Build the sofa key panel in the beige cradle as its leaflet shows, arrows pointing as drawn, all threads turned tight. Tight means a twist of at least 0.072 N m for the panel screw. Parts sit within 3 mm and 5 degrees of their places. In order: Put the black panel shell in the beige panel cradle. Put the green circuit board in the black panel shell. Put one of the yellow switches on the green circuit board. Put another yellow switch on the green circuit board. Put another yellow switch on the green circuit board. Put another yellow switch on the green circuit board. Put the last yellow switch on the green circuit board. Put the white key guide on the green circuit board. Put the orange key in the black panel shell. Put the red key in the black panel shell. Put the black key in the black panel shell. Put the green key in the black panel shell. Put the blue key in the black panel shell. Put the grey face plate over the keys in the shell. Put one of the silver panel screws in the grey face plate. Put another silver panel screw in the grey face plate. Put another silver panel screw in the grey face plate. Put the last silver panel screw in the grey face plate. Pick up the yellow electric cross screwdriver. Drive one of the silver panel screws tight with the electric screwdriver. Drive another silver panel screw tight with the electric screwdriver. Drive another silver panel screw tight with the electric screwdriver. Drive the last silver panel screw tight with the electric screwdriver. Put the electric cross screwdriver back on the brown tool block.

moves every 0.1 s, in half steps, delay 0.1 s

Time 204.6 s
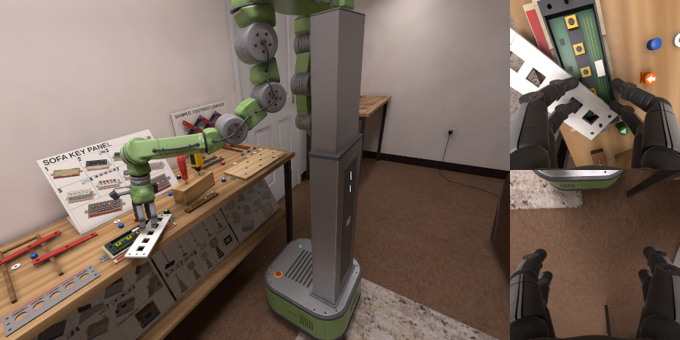C525 R609670571501600500422501562126t518426647i518574647m482574647r482426647e565569524 L393614413483598495443494582044t518530646i518470646m482470647r482530647e482548440

L502502501500514500500
L499500502499514502500m500501499
L501500503499514502500
L501500503500514500500
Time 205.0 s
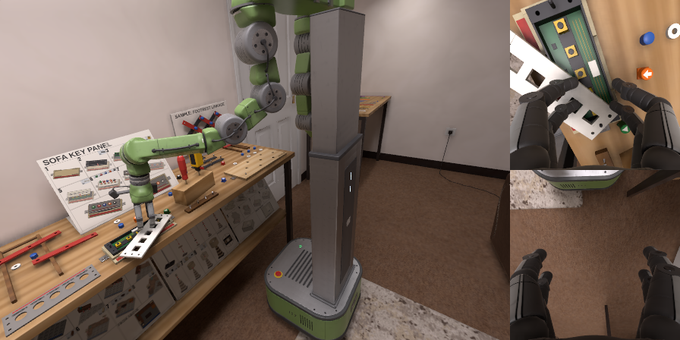C525 R609670571501600500422501562126t518426647i518574647m482574647r482426647e565569524 L392614414482598496451495587044t518530646i518470646m482470647r482530647e482548440

L502502501500512500500
L503502499500508500500
hold
hold
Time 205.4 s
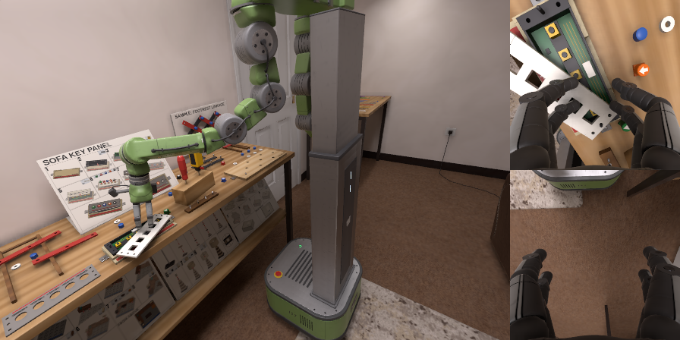C525 R609670571501600500422501562126t518426647i518574647m482574647r482426647e565569524 L391614414482598497458495590044t518530646i518470646m482470646r482530647e481548440

hold
hold
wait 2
L504502500502504501500
L504502502502510501500
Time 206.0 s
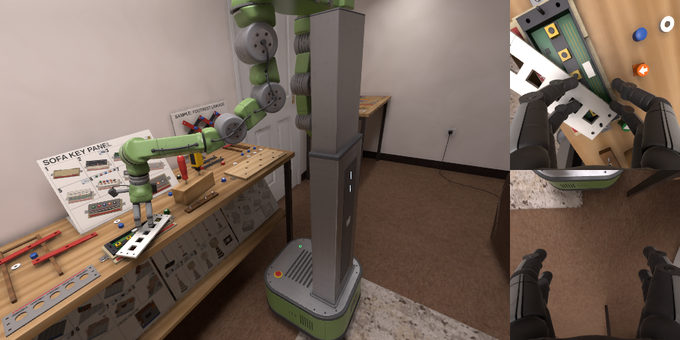C525 R609670571501600500422501562126t518426647i518574647m482574647r482426647e565569524 L391614415482598497458495590044t518530646i518470646m482470646r482530647e481548440

L504502502500512500500
L502502501500512500500
L502502501500512500500m500500501
L502502501500512500500
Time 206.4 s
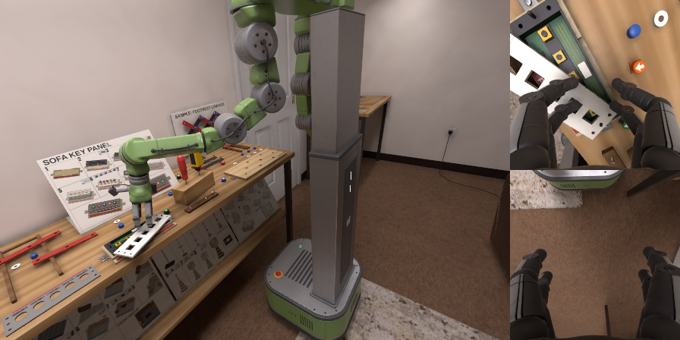C525 R609670571501600500422501562126t518426647i518574647m482574647r482426647e565569524 L391614416482598499466495594044t518530646i518470646m482470646r482530647e481547439

L503502504500512500500
L504502502500512500500
hold
hold
